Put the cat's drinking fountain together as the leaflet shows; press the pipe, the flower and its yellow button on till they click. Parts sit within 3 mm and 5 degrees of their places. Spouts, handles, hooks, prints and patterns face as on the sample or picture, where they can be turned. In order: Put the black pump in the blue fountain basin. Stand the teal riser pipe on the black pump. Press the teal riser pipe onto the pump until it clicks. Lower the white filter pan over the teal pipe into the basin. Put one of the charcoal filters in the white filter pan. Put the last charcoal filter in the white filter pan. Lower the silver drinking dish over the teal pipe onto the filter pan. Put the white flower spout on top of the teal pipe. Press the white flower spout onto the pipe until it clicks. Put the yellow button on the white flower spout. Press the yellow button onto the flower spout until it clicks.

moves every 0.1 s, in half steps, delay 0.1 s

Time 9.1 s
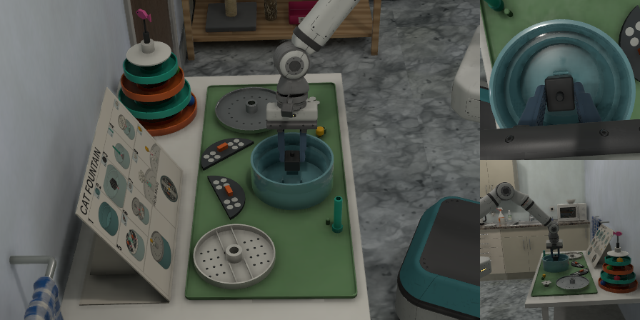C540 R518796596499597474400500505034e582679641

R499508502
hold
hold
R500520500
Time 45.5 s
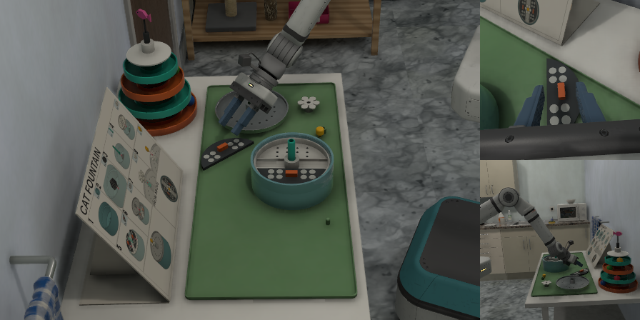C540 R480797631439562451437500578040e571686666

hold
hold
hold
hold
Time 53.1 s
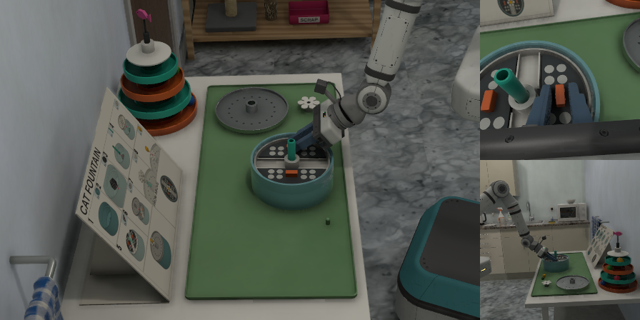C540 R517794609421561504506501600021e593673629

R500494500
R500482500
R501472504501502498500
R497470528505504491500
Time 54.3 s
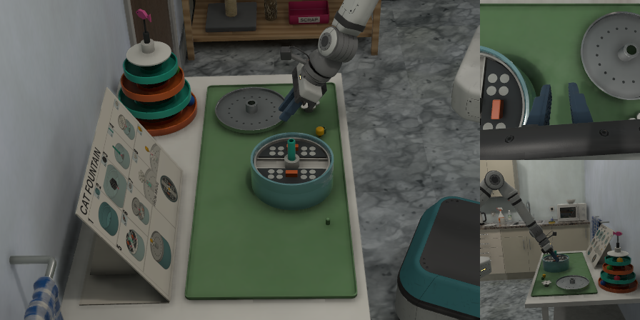C540 R512788635450586502494495600021e593662652

R491502526489488496500
R494502517490492499500
R496502518490494499500
R501504522491494497500
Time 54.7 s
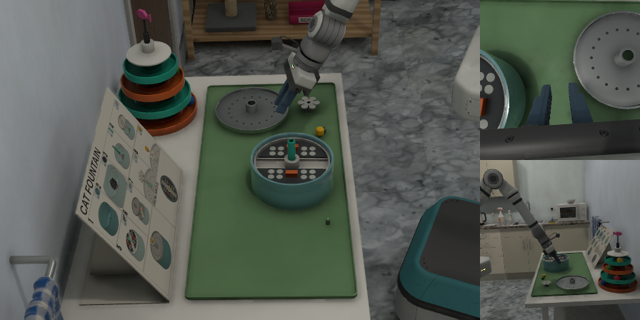C540 R511789640452587491487503599021e591662659

R499504521490492499500
R488504534488488504500
R482506551484484509500
R480506557484484516500
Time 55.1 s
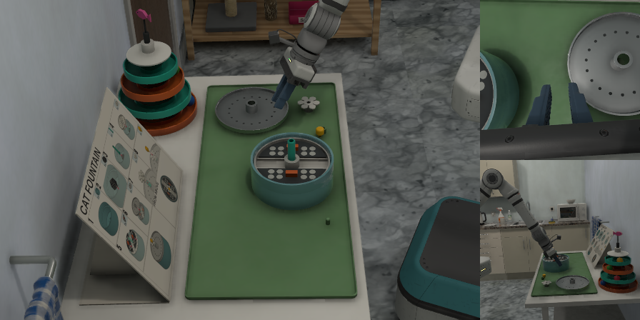C540 R509790647451585478478512597021e588663667

R482504553489486520500
R481504549496490524500
R481508549499492527500
R478510552505496529500
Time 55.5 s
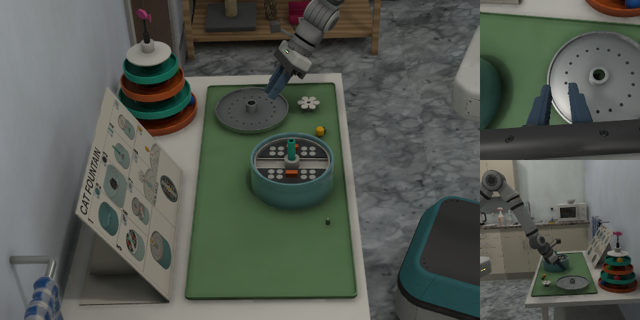C540 R504791659440574469468513594021e585667676

R475512553511498529500
R476518545511500523500
R480524533508502513500
R487516519504502508500
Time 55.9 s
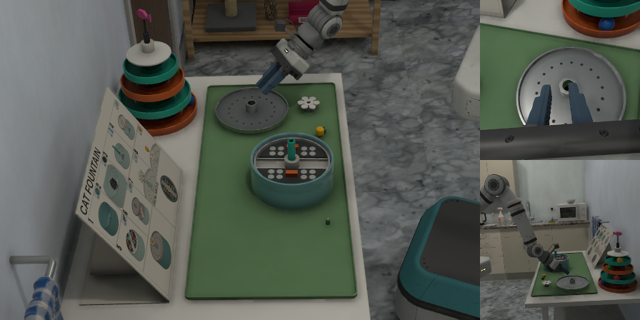C540 R499795668429565474467501594021e580673681

R496506507503500503500
hold
hold
R494506498500500500531
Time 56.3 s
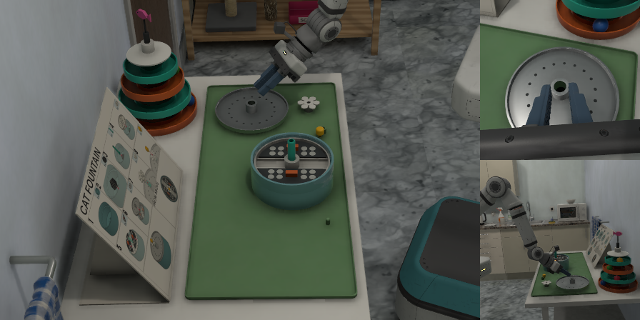C540 R498796669428564475467500594021e579674682

R493512496
R491516495
R491516497
R491516497
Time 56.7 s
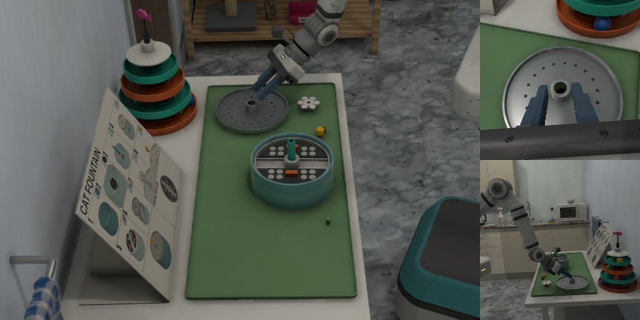C540 R496799668428564475467500594039e577677681

R491518497
R489524496
R485528495
R487526495
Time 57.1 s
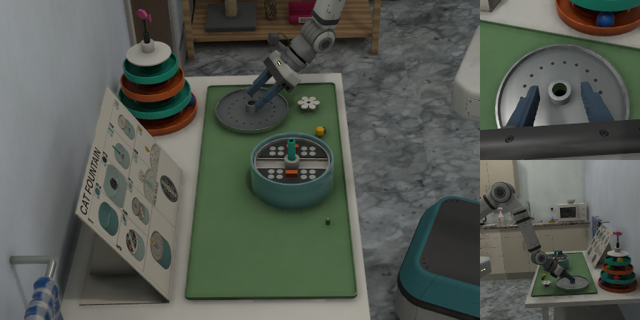C540 R494804667428564474466500594052e573682681

R491518497
R496508499
hold
hold
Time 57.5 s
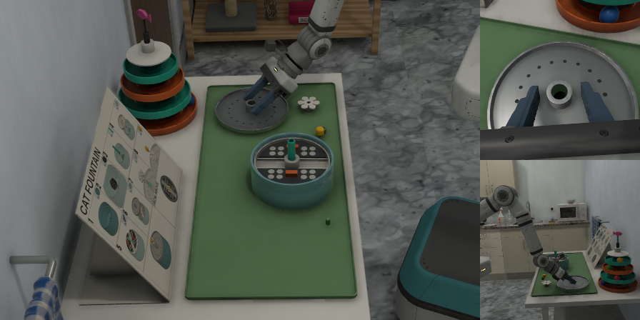C540 R492807667428564474466500594052e572684680

R500500500498500499460
R500500500498500499460
R500500500500500500460
hold
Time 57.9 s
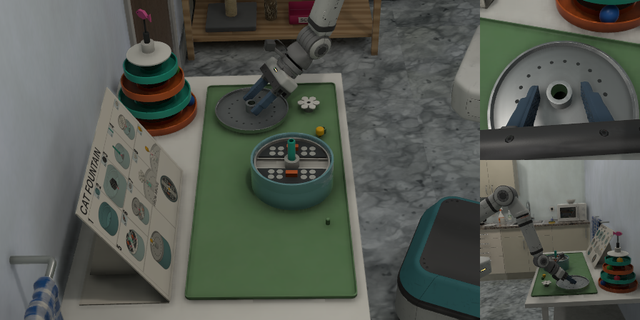C540 R492807667428564474467500594043e572684681

R500498500500500500460
R500498500500500500466
hold
hold
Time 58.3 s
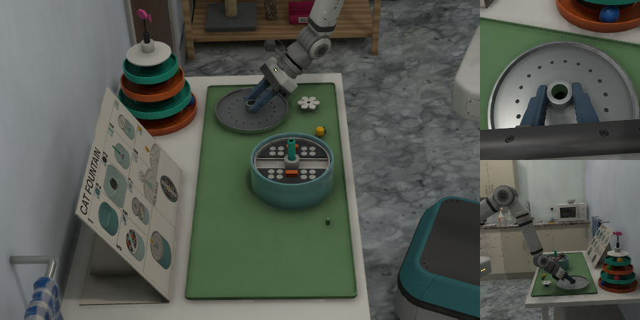C540 R492807667428564474466500594031e572684681

hold
hold
hold
hold
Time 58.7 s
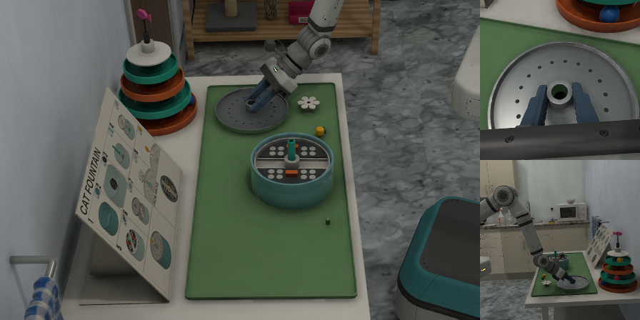C540 R492807667428564474466500594030e572684680

hold
hold
R502478501
R503456499
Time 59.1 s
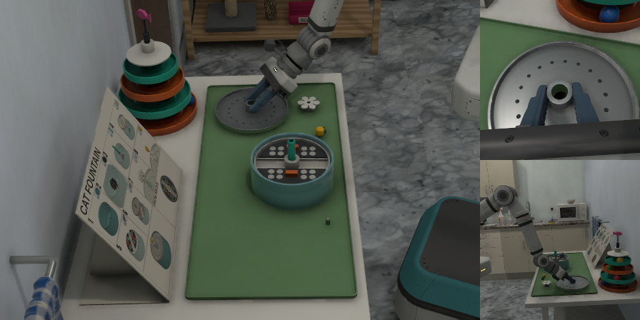C540 R492806667428564474466500594030e573683680

R505430487500494500500
R510414470500488500500
R516412448500480500500
R522422429500476500500
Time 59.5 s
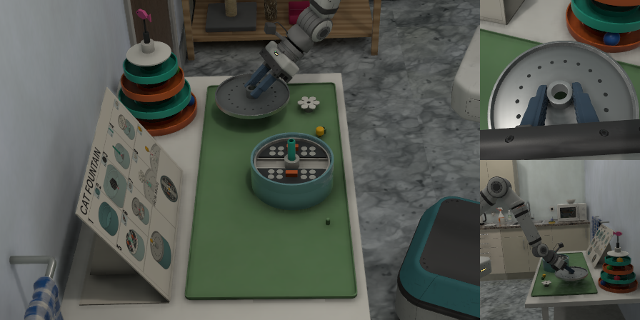C540 R495789661430564468459500591030e581670678

R525434415500474500500
R529444409500474500500
R531454405499474502500
R532460401497474501500
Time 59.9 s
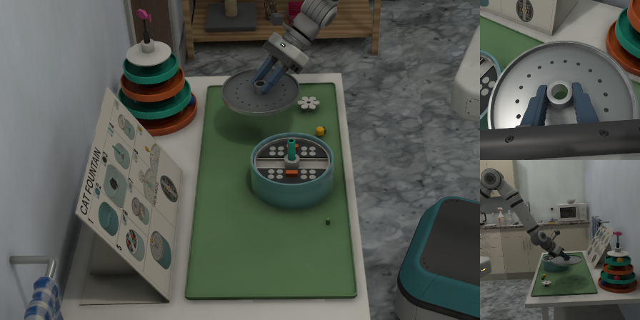C540 R501776641438564456442500581030e589662671

R533468397498474499500
R533472397500474500500
R533478397500474500500
R534482395500474500500
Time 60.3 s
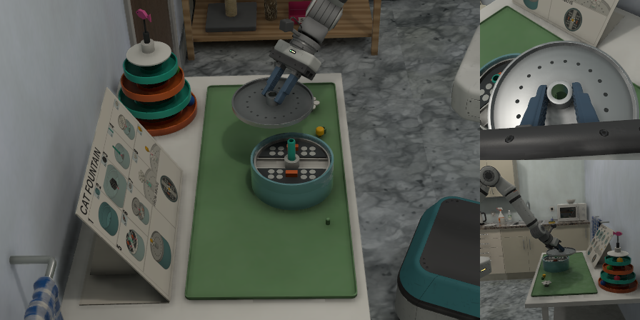C540 R508771619448564444427500569030e594658663

R536490396499476502500
R534498402497478501500
R524510424498484499500
R516518448500490500500
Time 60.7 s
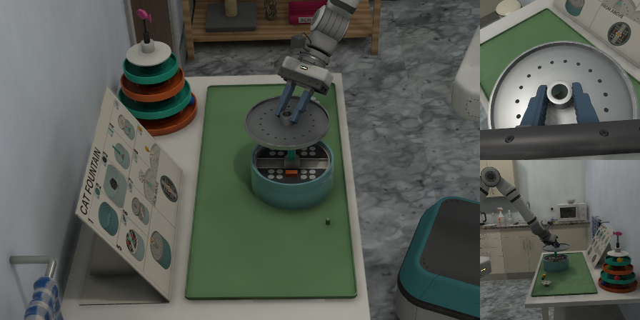C540 R515771599457564437417500556030e595660654

R508512475
R504502493
R502498501
hold
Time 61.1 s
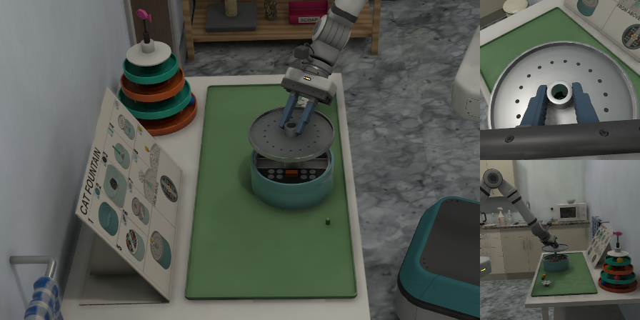C540 R517772595458564436416500555030e594661652

hold
hold
R499502502
R499508502498500499500
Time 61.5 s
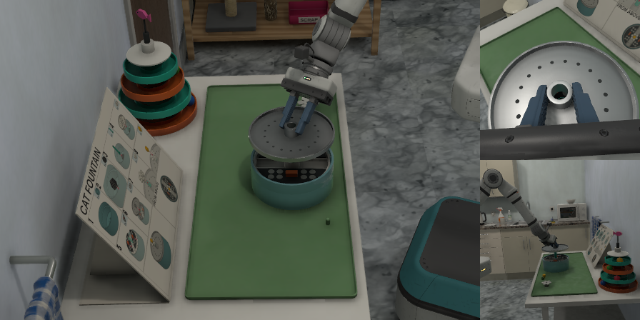C540 R517773595458564436416500555030e594661652

R500516500
R502522501
R502534501
R502546501
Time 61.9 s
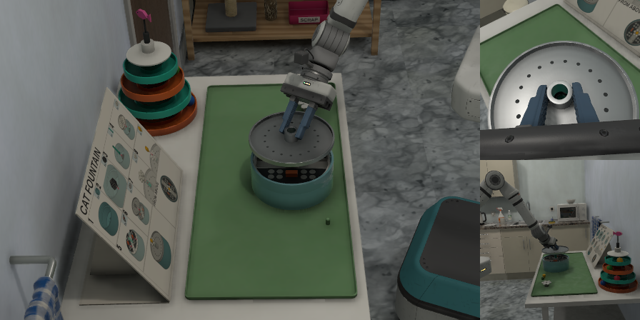C540 R517778595458564435416501555030e591664651

R500548500
R500544500
R500532500
R500520500
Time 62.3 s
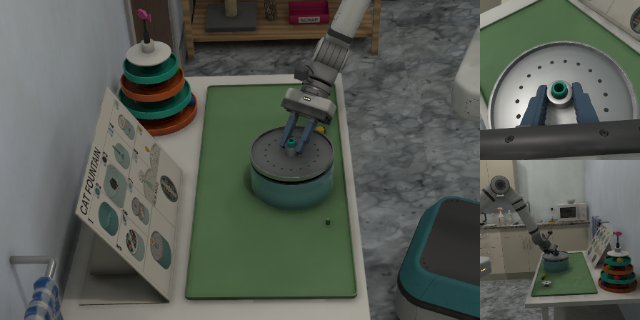C540 R516788595458564435416501555030e585670649

R502510501
hold
hold
hold
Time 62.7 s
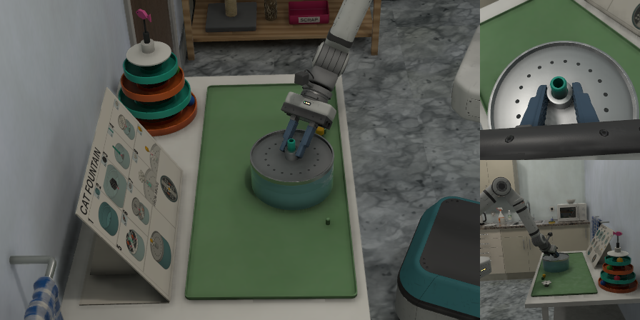C540 R517789595458564436416500555030e585671649

R500500500500500500540
R500500500500500500540
R500498500500500500540
R500498500500500500540
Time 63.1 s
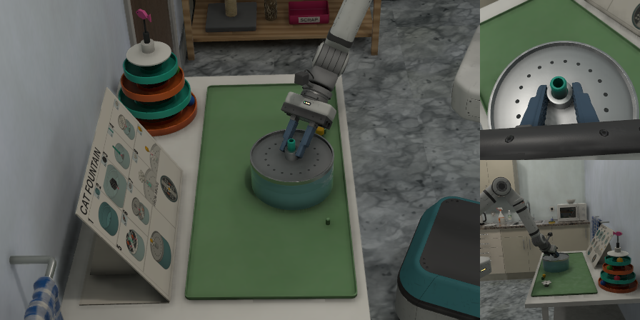C540 R517789595458564436416500555039e585671649

R500500500500500500535
R500500500
hold
hold
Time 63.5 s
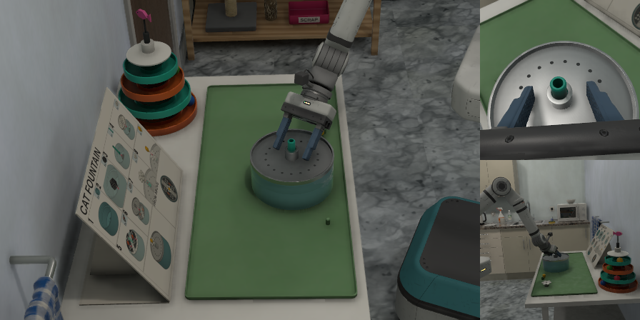C540 R517789595458564436416500555074e585671649

hold
hold
R500496500
R503484503
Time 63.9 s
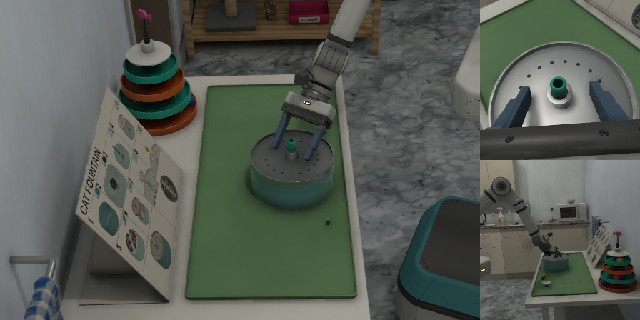C540 R517789595458564436416500555074e585671649

R506472508
R511458525
R516454546
R521468573
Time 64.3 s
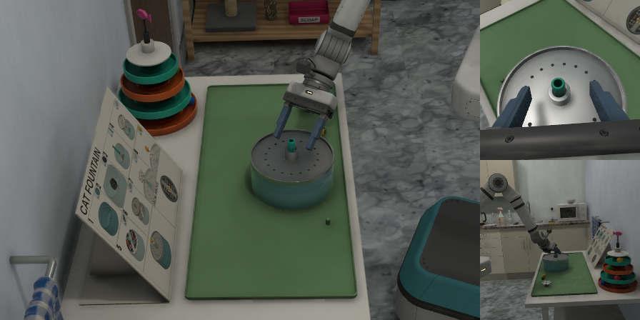C540 R519781601458564436416500555074e590664654

R525490593501502498500
R524506601
R524514601503500499500
R524516601503500499500
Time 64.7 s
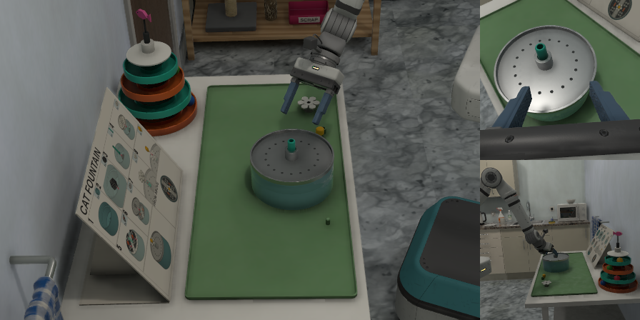C540 R524781622458565437417500556074e591660666

R524518601503502499500
R524522601503502497500
R523524599
R523526599503500499500
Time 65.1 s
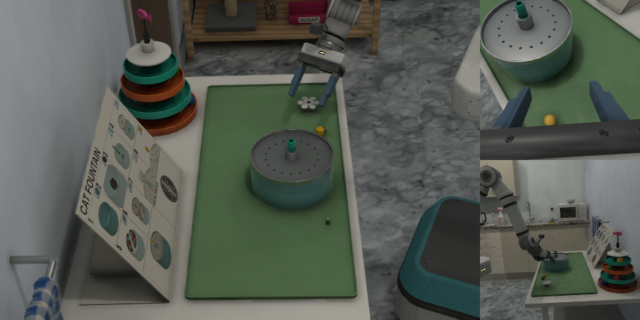C540 R529785644458566438417501556074e590661679

R523528599
R522532596503502499500
R517536591
R510538569
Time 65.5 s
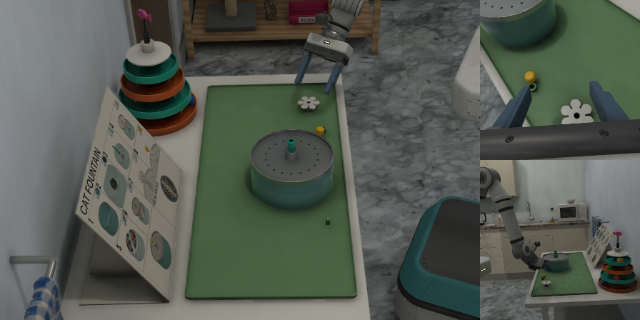C540 R533792666458567439418500557074e588665694

R506536544
R502522520503500499500
R501508504
hold
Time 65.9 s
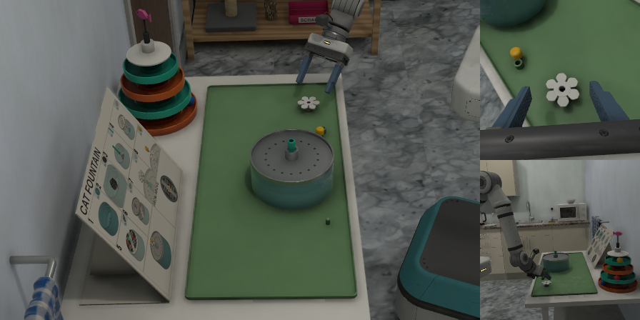C540 R533797672458568440418500557074e586669698

hold
R492520493
R484540484
R483544481
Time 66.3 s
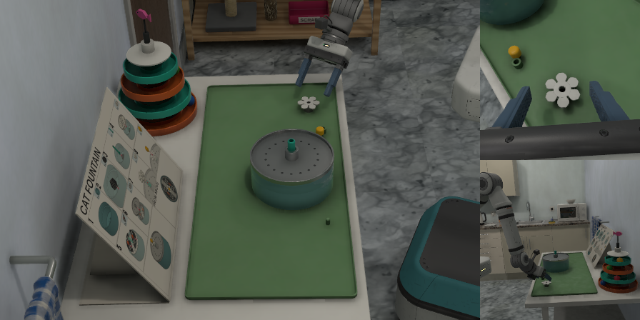C540 R532802670458568440418500557074e583673698

R486536485
R493526489
R494518492
R498510495
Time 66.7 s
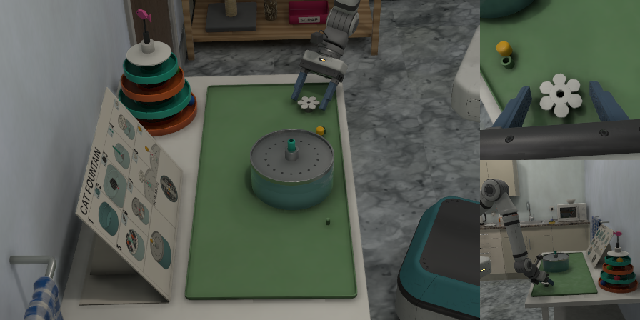C540 R530808667458568440418500557074e578679697

hold
hold
hold
R500498500500500500460
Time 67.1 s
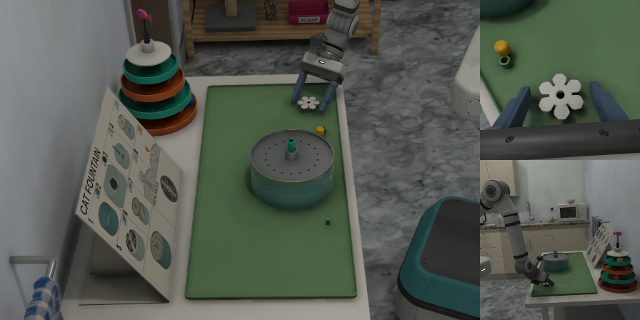C540 R530809667458568440418500557074e578679697

R500498500500500500460
R500500500500500500460
R500500500500500500460
R500500500500500500460
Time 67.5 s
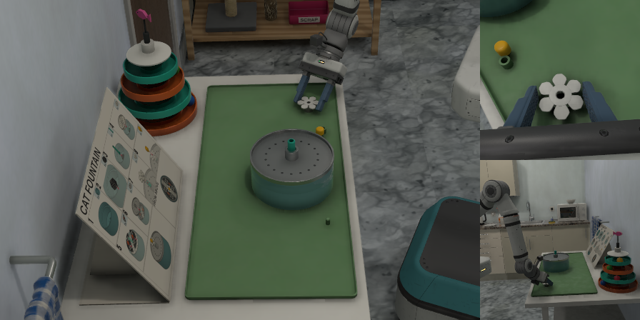C540 R530809667458568440418500557052e578679697

R500500500500500500490
R500500500500500500490
R500500500500500500490
hold
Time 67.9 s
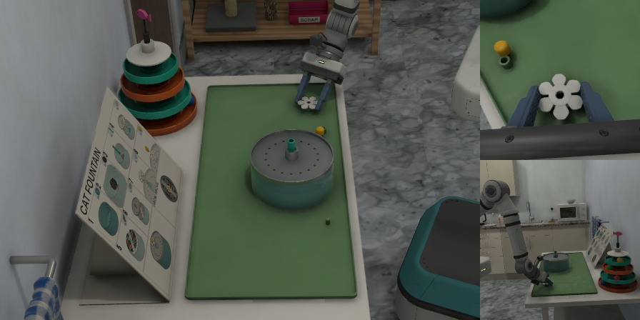C540 R530809667458568440418500557052e578679697

hold
hold
hold
hold
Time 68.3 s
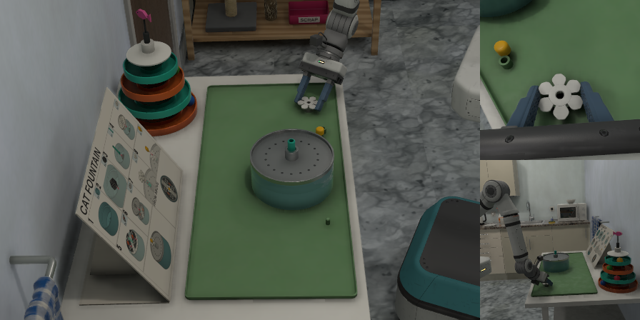C540 R530809667458568440418500557052e578679697

hold
hold
hold
R500484500
